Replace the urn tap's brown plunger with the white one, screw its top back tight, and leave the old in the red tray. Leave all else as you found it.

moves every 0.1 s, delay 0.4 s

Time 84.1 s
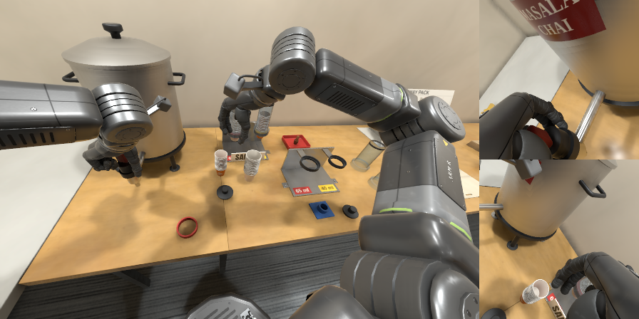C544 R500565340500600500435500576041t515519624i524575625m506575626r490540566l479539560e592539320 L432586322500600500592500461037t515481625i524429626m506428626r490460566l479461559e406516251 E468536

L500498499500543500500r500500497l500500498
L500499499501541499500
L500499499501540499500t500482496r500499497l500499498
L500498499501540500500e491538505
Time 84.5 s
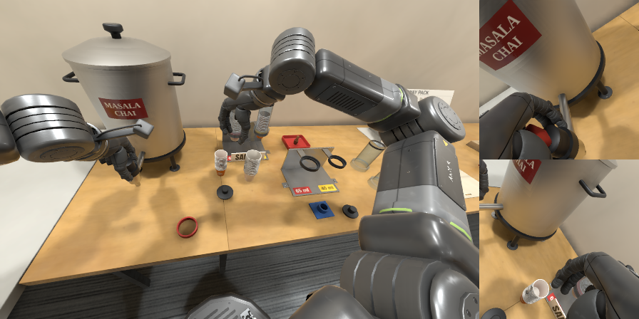C544 R500566341500600500435500576041t515519624i524575625m506575626r490540566l479539560e592539320 L432586322500600500526500404035t516479624i524428625m506428625r490460562l479461556e390522237 E468536

L500498499500542500500e495549513
L500499499500544500500r499499499l500499499
L500499499501548500500
L500499499501552501500
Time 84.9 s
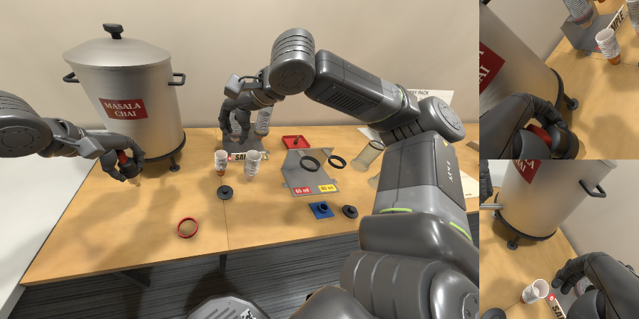C544 R500566341500600500435500576041t515519624i524575625m506575626r490540566l479539560e593539320 L432587322500600500466500406035t515479624i524429625m506428625r491460559l479460553e383533233 E468536

L500499499500552501500r500499499l500499499
L500499499500544500500
L500498499500532500500e525497527
L501498499500517501500
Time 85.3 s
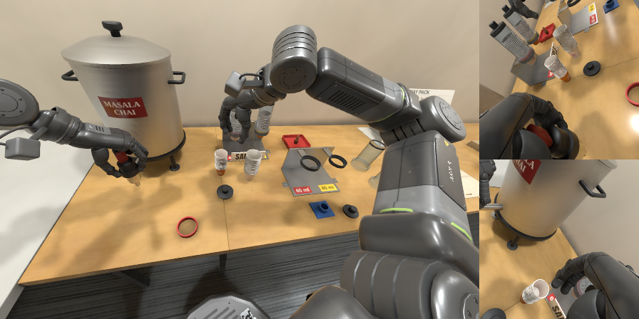C544 R500565340500600500435500576041t515519624i524575625m506575626r490540566l479539560e593539320 L433586322501600500415500448035t515479625i524429625m506429625r490458557l478459552e384549240 E468536

hold
hold
hold
Lt499487497i499506499m500506498
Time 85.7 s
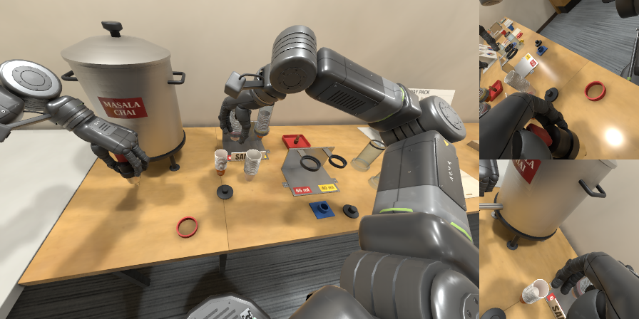C544 R500565340500600500435500576041t515519624i524575625m506575626r490540566l479539560e592539320 L432586322501600500400501508035t516479625i524429625m506429625r490458556l478458551e394551253 E468536

Lt500496500i500502500m500502500
Lt500501500i500499500m500499500
L500499499500497501500t500501500i500499500m500499500
L500499499500487500500t500501500i500498500m500498500
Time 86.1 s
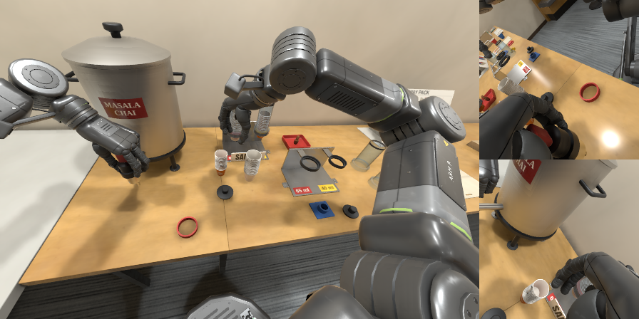C544 R500565340500600500435500576041t515519624i524575625m506575626r490540566l479539560e593539320 L433586322501600500401501513036t516479625i524429625m506429625r490458556l478458551e396551255 E468536

L499499498500475500500t499501500i500497500m500497500
L498499498500461500500t499504500i500495500m500494500r500501502l500501501e474497470
L499499498500451500500r500501504l500502503
L500498498500450500500t499501500l501502506e478485467
L500499498501453500500i499499500r500501506l500501504e485476472
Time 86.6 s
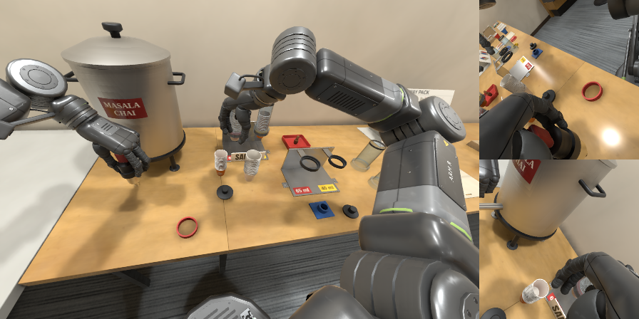C544 R500565340499600500435500576041t515519624i524575625m506575626r490540566l479539560e592539319 L433586322500600500400500505040t516483625i524427625m506427626r490458556l478458551e394551253 E468536

L500499499501455500500r500501505l500500502
L500499499500457499500r500501505l500500502
L501499499500459499500r500500502
L500499499500458500500r500500502e509470501
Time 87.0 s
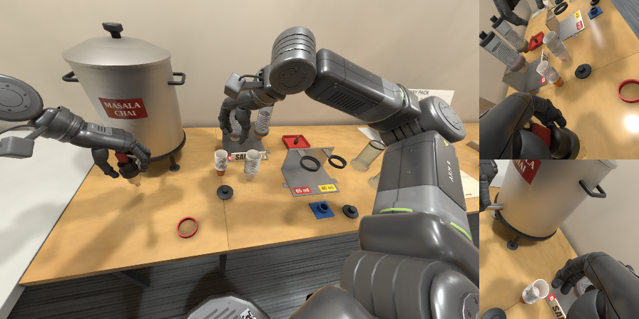C544 R500565340500600500435500576041t515519624i524575625m506575626r490540566l479539560e593539320 L432586322500600499418499442049t515486625i524423625m506422626r490459559l478460554e383548239 E468536

L500499499500457500500r500500501l501500501e516467508
L500498499500455500500
L500499499500450500500l500500501
L500499500500447500500l500501501e532481531
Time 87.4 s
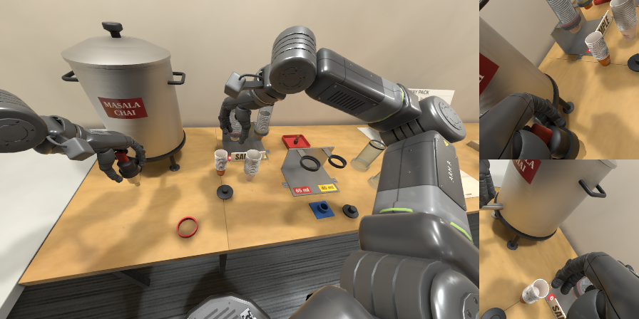C544 R500565340500600500435500576041t515519624i524575625m506575626r490540566l479539560e592539320 L432586322500600500462500407048t515485625i523422625m506421626r490460565l478460557e382537233 E468536

L500499500500445500500
L500498499500444501500
L500499498500445500500e538497533
L500499498499449500500
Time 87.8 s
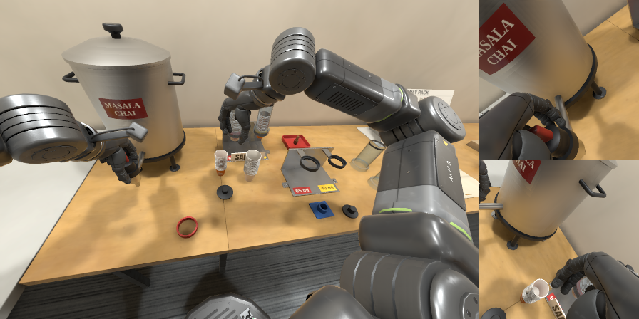C544 R500565340500600500435500576041t515519624i524575625m506575626r490540566l479539560e592539320 L432587322500600500536500407048t515485625i523422625m506421626r490460566l479460559e389525239 E468536

L501499498499459500500
L501500498499471500500
L500499498500486500500
hold
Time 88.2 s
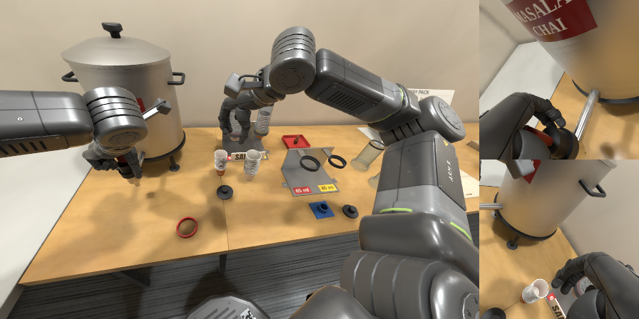C544 R500565340500600500435500576041t515519624i524575625m506575626r490540566l479539560e592539320 L432586322500600501589500454048t515485625i523422625m506421626r490460566l479461559e405521253 E468536

hold
L500499499
Lt500495500i500505500m500505500
Lt500489500i500510500m500511500
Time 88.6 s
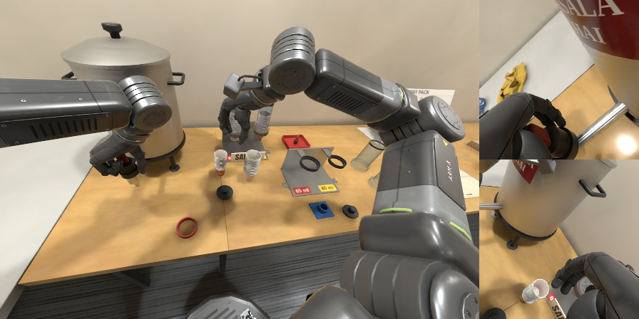C544 R500565340500600500435500576041t515519624i524575625m506575626r490540566l479539560e592539320 L432586322500600500600500506048t515485625i523422625m506421626r490460566l479461559e413523260 E468536

L500499499500505500500t500487500i500512500m500512500
L500499499500517500500t500494500i500501500m500503500e492493491
L500499499500530500500t501493498i500502499m500502498r500500499
L500500498500543500500t501486496i499506498m500506497r500500497l501499498
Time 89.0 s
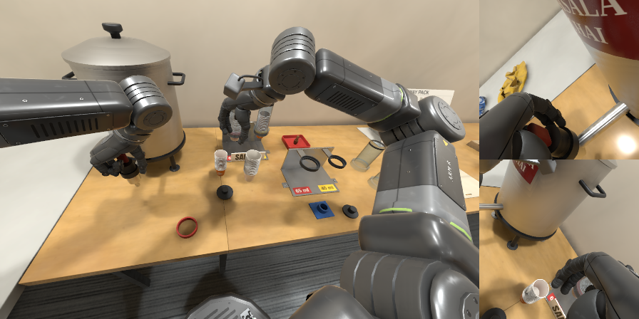C544 R500565340500600500435500576041t515519624i524575625m506575626r490540566l479539560e592539320 L432586322500600500600500507046t515484625i523423626m506423626r490460566l479461559e413523260 E468536

L499500499500551499500t501482495i499510498m500509497e465499471
L499499499500554499500i499509498r500500497l501500497
L500499498500554500500t501481495i499509498m500509497r500500497l500500498
L500499499500555500500r500500497l500500498e465514466
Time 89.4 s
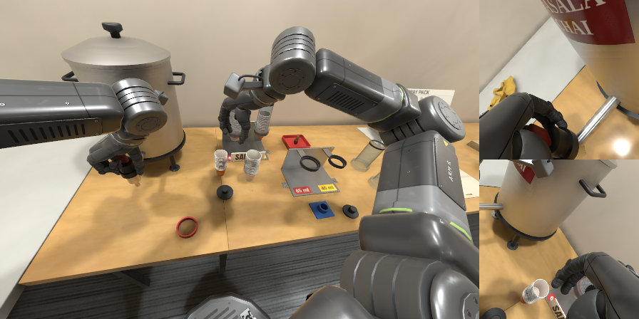C544 R500565340500600500435500576041t515519624i524575625m506575626r490540566l479539560e592539320 L432586322500600500598500483037t515479625i524427626m506427626r490460566l479461559e409521257 E468536

L500499499501552499500r500500497l500500498
L500498499501548499500
L500498499500543499500t501481496r500499497l500499498
L500499499500541500500
